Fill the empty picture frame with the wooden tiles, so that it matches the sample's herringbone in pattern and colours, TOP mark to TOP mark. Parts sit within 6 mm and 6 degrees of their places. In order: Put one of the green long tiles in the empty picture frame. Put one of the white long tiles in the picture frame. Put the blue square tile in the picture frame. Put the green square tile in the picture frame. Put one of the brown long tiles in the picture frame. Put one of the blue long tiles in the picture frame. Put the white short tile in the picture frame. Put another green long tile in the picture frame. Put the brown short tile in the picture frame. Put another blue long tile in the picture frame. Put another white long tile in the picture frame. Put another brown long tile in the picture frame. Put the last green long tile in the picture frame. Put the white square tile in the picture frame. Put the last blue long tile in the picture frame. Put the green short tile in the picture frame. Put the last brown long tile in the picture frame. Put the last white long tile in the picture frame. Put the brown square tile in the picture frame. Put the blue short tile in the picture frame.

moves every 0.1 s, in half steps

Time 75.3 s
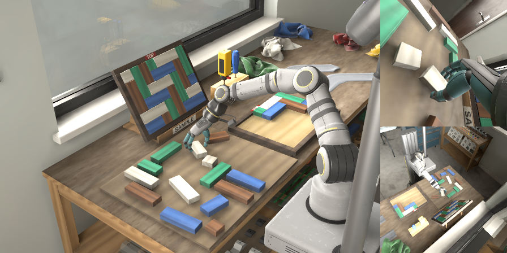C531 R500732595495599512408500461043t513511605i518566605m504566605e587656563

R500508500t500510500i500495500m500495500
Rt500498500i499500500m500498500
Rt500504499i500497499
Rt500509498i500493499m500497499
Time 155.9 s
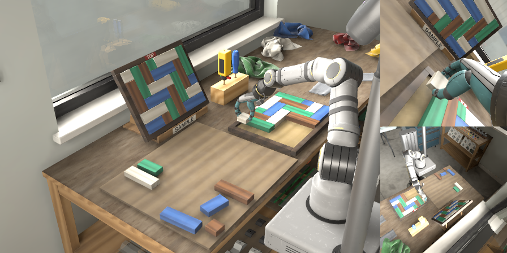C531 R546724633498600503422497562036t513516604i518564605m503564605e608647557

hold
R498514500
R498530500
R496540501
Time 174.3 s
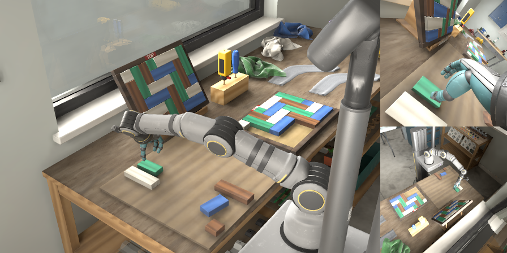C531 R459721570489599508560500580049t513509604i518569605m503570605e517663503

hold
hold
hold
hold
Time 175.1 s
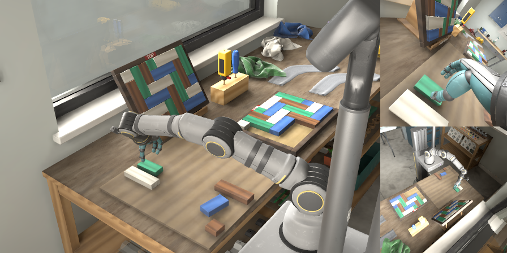C531 R459723570489599508560500580049t513509604i518569605m503570605e517663503

R502562498
R500560500t500503500i500497500m500497500
R502544500t500508500i500495500m500492500
R502526500t500505500i500495500m500490500
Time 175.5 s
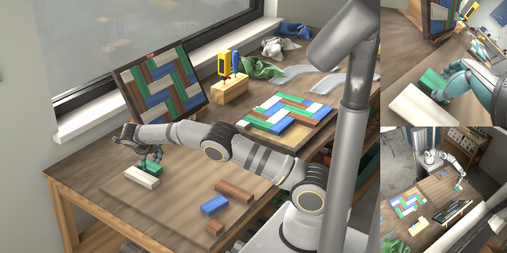C531 R459732570489599508560500580040t513513605i518566605m503566605e516666503

R502512500t500504500i500495500m500495500
Rt500498500i500495500m500501500
Rt500501500i500499500m500499500
Rt500507499i500498499m500497499
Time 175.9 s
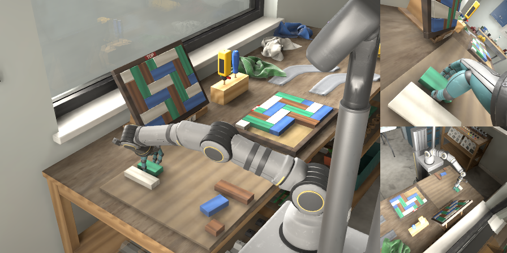C531 R459732570489599508560500580039t513512605i518564605m503564605e516667503

Rt501513498i499495499m500495499
Rt501515498i499492499m500495499
R500494502
R500472502t501514498i500491499m501494499
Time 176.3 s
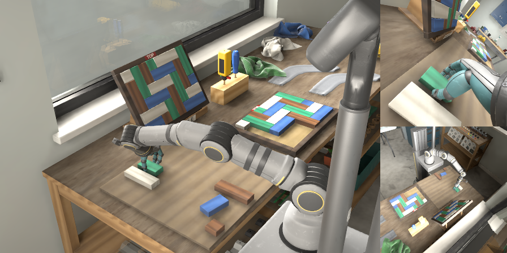C531 R459732570489599508560500580037t513514604i517563605m503564605e516667503

R505446503
R522418511
R546408524
R578424542
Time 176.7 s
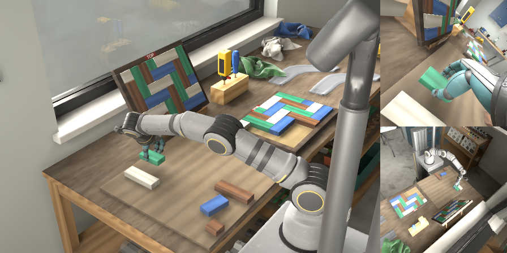C531 R463721572488599508560500580036t513514605i518563605m504563605e518661502

R606454554
R628480563
R636494566
R640498565
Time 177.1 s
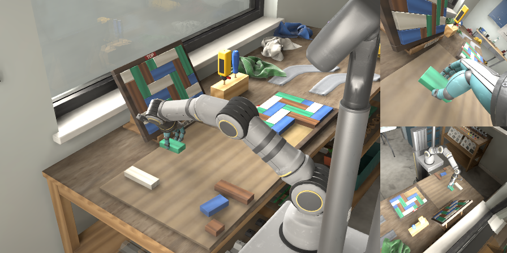C531 R482717581488599508560500580036t513514605i518563605m504563605e526648502

R640500565502502498500
R640500563
R640500563504502497500
R640498561504500497500
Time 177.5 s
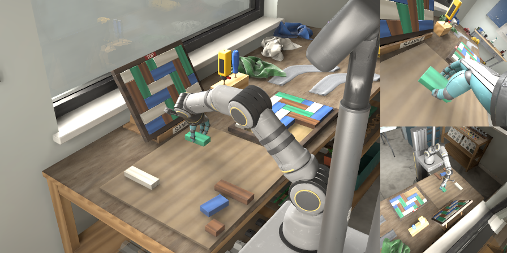C531 R504717592489599509560499580036t513514605i518563605m504563605e534642504

R642498561506500497500
R641498559505500495500
R643500557505502495500
R641500555507502495500
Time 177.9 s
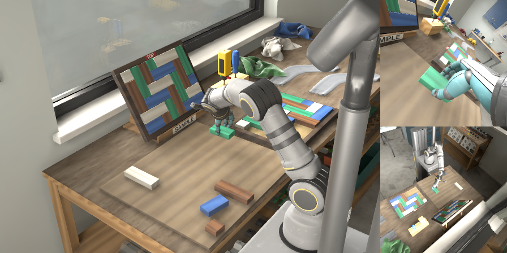C531 R526717601491599512561496579036t513514605i518563605m504563605e541638507

R643500555507502495500
R643498555509500493500
R643498553509500493500
R644500551511502492500
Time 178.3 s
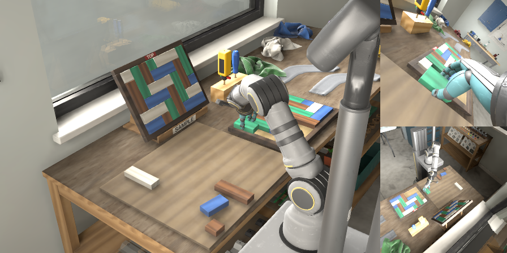C531 R548717610495598517560490579036t513514605i518563605m504563605e546637510

R642500549511502492500
R644500549513502492500
R644500547513502490500
R646500546513502490500
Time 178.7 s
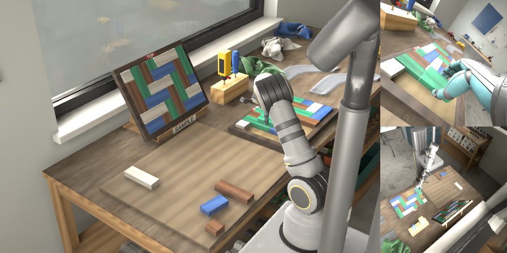C531 R570717617499597523561482578036t513514605i518563605m504563605e550638515

R643500545513502490500
R643500545515502490500
R639506541515502490500
R612522533513500492500
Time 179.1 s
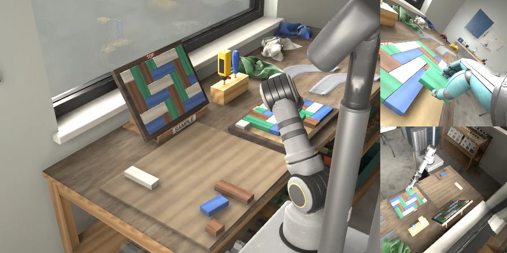C531 R593718624505595530560474575036t513514605i518563605m504563605e555642523

R576538522509500495500
R540534513
hold
R506508503
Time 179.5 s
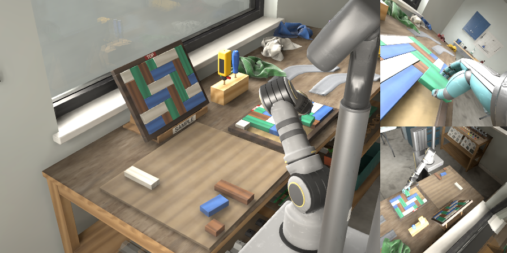C531 R600722627506594532560471575036t513514605i518563605m504563605e556647528

R502502500
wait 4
R498500500
hold
hold
R498516498
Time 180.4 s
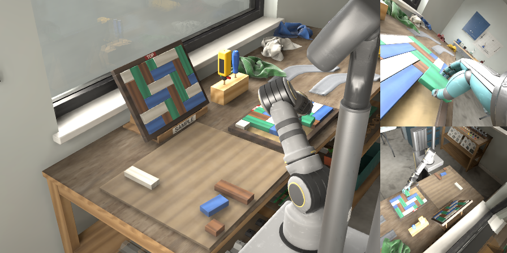C531 R600723627506594533560470575036t513514605i518563605m504563605e555648528

R499530496502500500500
R499538496
R500536498
R500528500
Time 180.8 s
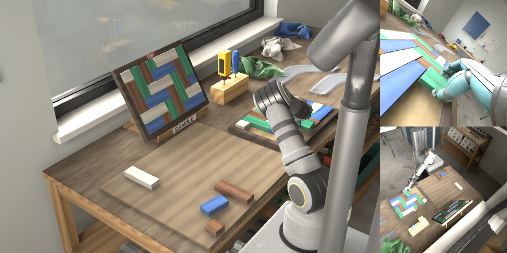C531 R600728626506594533560470574036t513514605i518563605m504563605e552652530

R500522500t501510499i500494499m499495499
R500514500t500503500i500498500m500498500
R502510500t500499500i500501500m500501500
R502504502t499499500i500501500
